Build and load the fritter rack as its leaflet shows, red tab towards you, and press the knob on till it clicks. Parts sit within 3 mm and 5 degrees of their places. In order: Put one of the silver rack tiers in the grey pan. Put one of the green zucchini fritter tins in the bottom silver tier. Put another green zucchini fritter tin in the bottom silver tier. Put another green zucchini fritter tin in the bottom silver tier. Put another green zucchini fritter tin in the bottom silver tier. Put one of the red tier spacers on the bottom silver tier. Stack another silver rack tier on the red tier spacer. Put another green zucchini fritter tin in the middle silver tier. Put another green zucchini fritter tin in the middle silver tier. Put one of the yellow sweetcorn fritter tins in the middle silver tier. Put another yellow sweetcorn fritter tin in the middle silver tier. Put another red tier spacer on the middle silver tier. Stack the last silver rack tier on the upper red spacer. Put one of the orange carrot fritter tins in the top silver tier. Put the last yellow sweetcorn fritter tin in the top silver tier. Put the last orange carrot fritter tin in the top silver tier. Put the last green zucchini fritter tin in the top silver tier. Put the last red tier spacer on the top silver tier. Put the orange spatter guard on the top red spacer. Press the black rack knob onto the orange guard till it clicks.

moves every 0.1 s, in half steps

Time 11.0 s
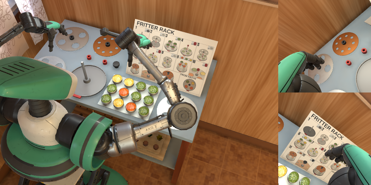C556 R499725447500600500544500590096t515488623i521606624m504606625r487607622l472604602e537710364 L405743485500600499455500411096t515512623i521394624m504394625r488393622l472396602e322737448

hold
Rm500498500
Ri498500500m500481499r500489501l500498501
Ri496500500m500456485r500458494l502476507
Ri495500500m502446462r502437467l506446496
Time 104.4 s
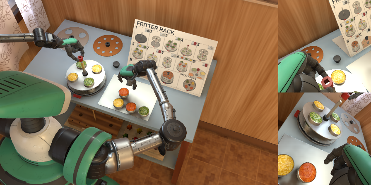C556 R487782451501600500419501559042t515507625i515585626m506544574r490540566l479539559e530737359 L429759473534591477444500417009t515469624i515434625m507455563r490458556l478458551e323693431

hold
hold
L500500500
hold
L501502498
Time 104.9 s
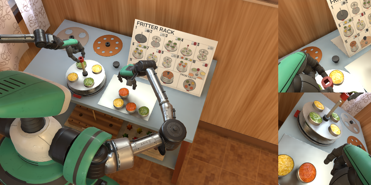C556 R487782451501600500419501559042t515507625i515585626m506544574r490540566l479539559e530737359 L430760472534591477443500417009t515469624i515434625m507455563r490458556l478458551e323693431

L501506498501502498500
L501510498
L500512500501502498500
L500512500
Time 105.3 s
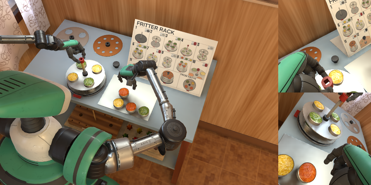C556 R487782451501600500419501559042t515507625i515585626m506544574r490540566l479539559e530737359 L430761472535591477442501418009t515469624i515434625m507455563r490458556l478458551e324693432

L500512500
L500510500
L500506500
hold
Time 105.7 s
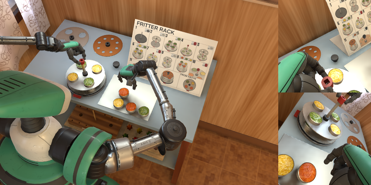C556 R487782451501600500419501559042t515507625i515585626m506544574r490540566l479539559e530737359 L430764472535591477442501418009t515469624i515434625m507455563r490458556l478458551e324694432

hold
L500522500t500489497i502513496r500499500
L500548500
L500564500
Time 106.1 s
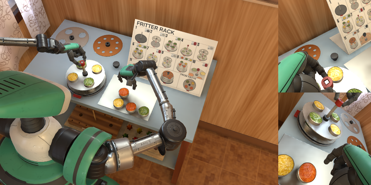C556 R487782451501600500419501559042t515507625i515585626m506544574r490540566l479539559e530737359 L430768472535591477442501418009t515469624i516435625m507455563r490457556l478458551e325694433

L499564502
L500558500
L500548500
L499534502
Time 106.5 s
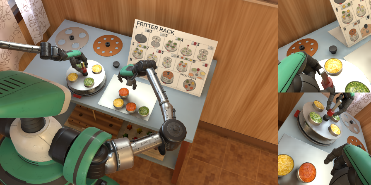C556 R487782451501600500419501559042t515507625i515585626m506544574r490540566l479539559e530737359 L430780472534591477442501418009t515470624i516435625m507455563r490457556l478458551e329697437

L499520502t501491498i501509498
L499510502t500497499i500503499
Lt500501500i500499500
Lt500501500i500499500
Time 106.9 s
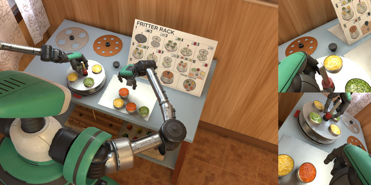C556 R487782451501600500419501559042t515507625i515585626m506544574r490540566l479539559e530737359 L430783472535591477442501418011t515471624i515434625m507455563r490457556l478458551e329698438

L500500500502500501500t500501500i500498500
Lt500502500i500498500
Lt500503500i500497500
Li500499500
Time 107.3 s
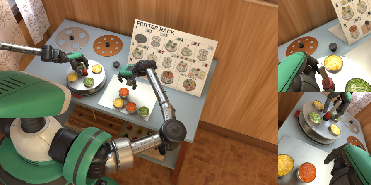C556 R487782451501600500419501559042t515507625i515585626m506544574r490540566l479539559e530737359 L430783472534591477442501418015t515473624i515431625m507455563r490457556l478458551e329698438

L500492500t500503500i500499500m500501504r500502503l501502502
L501472498t500503500i500499500m500502507r500503504l500501502
L501452498m500501508r500502506l500501504
L500440497i500499500m499500506l500501503
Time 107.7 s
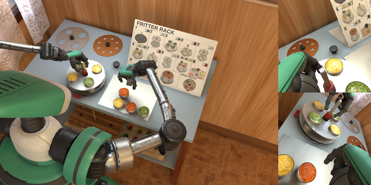C556 R487782451501600500419501559042t515507625i515585626m506544574r490540566l479539559e530737359 L430778472534591478442502418018t515477624i515430625m507457569r490460560l478459553e329696436

L500440497m499499504l501502504
L500442497m500500502r500500502l501501503
L500452497m500500502r500500502l501501503
L498472499r500500502
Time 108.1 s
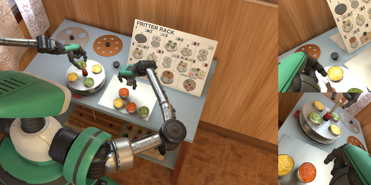C556 R487782451501600500419501559042t515507625i515585626m506544574r490540566l479539559e530737359 L430767472534591478442502418019t515477624i515429625m506457573r490460564l479461558e326692433

Lr500500502l500500502
hold
hold
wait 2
L502500501
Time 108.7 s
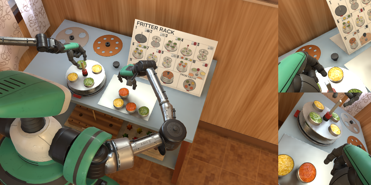C556 R487782451501600500419501559042t515507625i515585626m506544574r490540566l479539559e530737359 L430766472534591478442502418019t515477624i515429625m506457574r490460566l479461560e325692432

hold
hold
L500498500
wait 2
Le489522504
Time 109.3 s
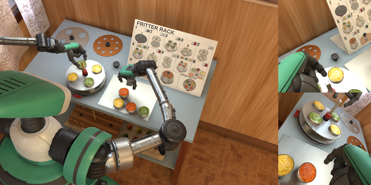C556 R487782451501600500419501559042t515507625i515585626m506544574r490540566l479539559e530737359 L430766472534591478442502418019t515477624i515429625m506457574r490460566l479461560e326692432

Le478546508
Le477558509
Le476556506
Le482554506
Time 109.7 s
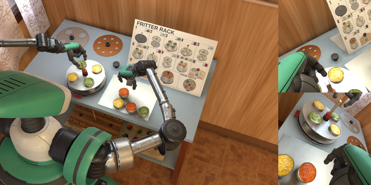C556 R487782451501600500419501559042t515507625i515585626m506544574r490540566l479539559e530738359 L430766472534591478442502418019t515477624i515429625m506457574r490460566l479461560e321702434

Le488548505
Le491546505
L499500502e487542503
Re500500500 Le492542501
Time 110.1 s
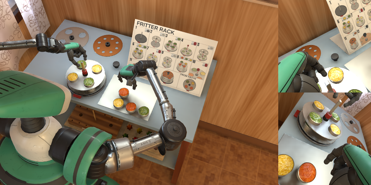C556 R487782451501600500419501559042t515507625i515585626m506544574r490540566l479539559e530737359 L430766472534591478442502418019t515477624i515429625m506457574r490460566l479461560e319712435

Le493534499
L498500499
hold
hold
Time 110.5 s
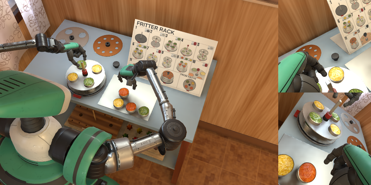C556 R487782451501600500419501559042t515507625i515585626m506544574r490540566l479539559e530737359 L430766472534591478442502418019t515477624i515429625m506457574r490460566l479461560e318716435

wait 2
L499498502500498500500
L492498506500496500500
L485498511502494501500
L479498519502494504500
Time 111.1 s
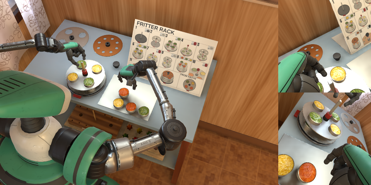C556 R487782451501600500419501559042t515507625i515585626m506544574r490540566l479539559e530737359 L428766473534591479444502417019t515477624i515429625m506457574r490460566l479461560e318716434

L474498522503492505500e492492494
L466496529503488505500e488488490
Re501498498 L460494532505486504500e486486486
L454494537506484505500e483488480
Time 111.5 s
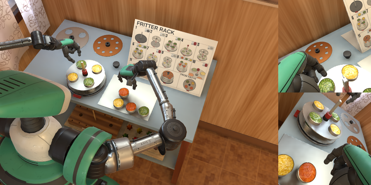C556 R487782451501600500419501559042t515507625i515585626m506544574r490540566l479539559e530737359 L422765479533593484450502413019t515477624i515429625m506457574r490460566l479461560e315714432

L447494539505482507500e483490480
L442492542503480505500e479494478
L436492543503478505500e481492476
L432492542505476504500e479496475
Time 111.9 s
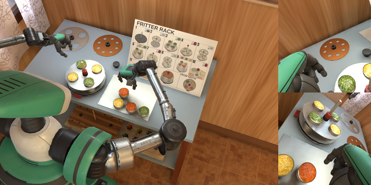C556 R487782451501600500419501559042t515507625i515585626m506544574r490540566l479539559e530737359 L410764488531595491463503407019t515477624i515429625m506457574r490460566l479461560e311713428

L430492541505476504500e479500475
L428494539503474503500e479506475
L428496537502474501500e480506473
L431498534500474500500e481512476
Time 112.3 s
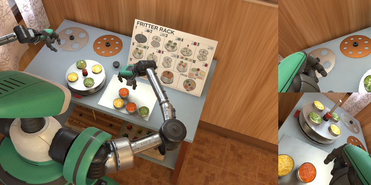C556 R487782451501600500419501559042t515507625i515585626m506544574r490540566l479539559e530737359 L395763497531595499480505402019t515477624i515429625m506457574r490460566l479461560e307713422

L436500530500476497500e484516476
L440504526498476496500e485522480
L448508522498478496500e488524483
L455510520498478496500e492526488
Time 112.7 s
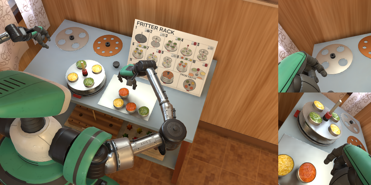C556 R487782451501600500419501559042t515507625i515585626m506544574r490540566l479539559e530737359 L383763503533594503497504400019t515477624i515429625m506457574r490460566l479461560e303718418

L465514518497480495500
L474516515498482493500e497528495
L484516513498486493500e500530500
L495516512497488495500
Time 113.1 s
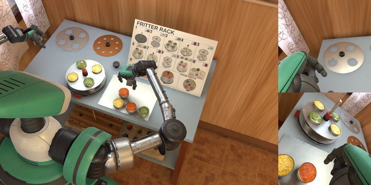C556 R487782451501600500419501559042t515507625i515585626m506544574r490540566l479539559e530737359 L378767506537593506510502401019t515477624i515429625m506457574r490460566l479461560e302724417

Re500502503 L504514511497490495500e508530509
L512510510497492495500e522616511
L518514510497492495500e513560516
L545518511496496492500e523544529
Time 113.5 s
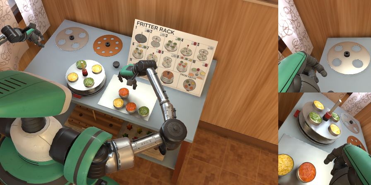C556 R487782451501600500419500559042t515507625i515585626m506544574r490540566l479539559e530737359 L375768508539592507517500401019t515477624i515429625m506457574r490460566l479461560e303729417

L555520512497498495500e529518540
L555510515e528514536
L545506511500498500500e523512529
L531500507e518506522
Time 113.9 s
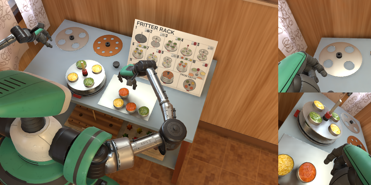C556 R487782451501600500419501559042t515507625i515585626m506544574r490540566l479539559e530737359 L385771511541591506518498402019t515477624i515429625m506457574r490460566l479461560e307732424

L520498504e513504516
L520496504e511500515
L520496504502500501500e511502512
L517498504e511500512
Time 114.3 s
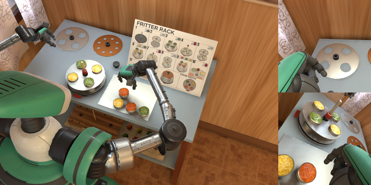C556 R487782451501600500419501559042t515507625i515585626m506544574r490540566l479539559e530737359 L389770511541591507518499402019t515477624i515429625m506457574r490460566l479461560e310733427

L513496503502500501500e508498509
L509498502e505498507
L506498502
hold
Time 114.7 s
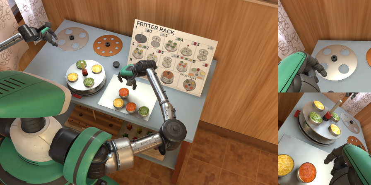C556 R487782451501600500419501559042t515507625i515585626m506544574r490540566l479539559e530737359 L391770512540591507518500402019t515477624i515429625m506457574r490460566l479461560e312732428

hold
hold
L504514527t500502500i499498500
L511532556
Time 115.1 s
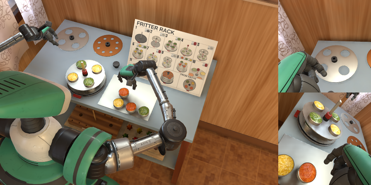C556 R487782450501600500419501559042t515507625i515585626m506544574r490540566l479539559e530737359 L392772516540591507518500402020t515478624i515428625m506457574r490460566l479461560e313733429

L517546579
L517548589
L519548593
L520546592
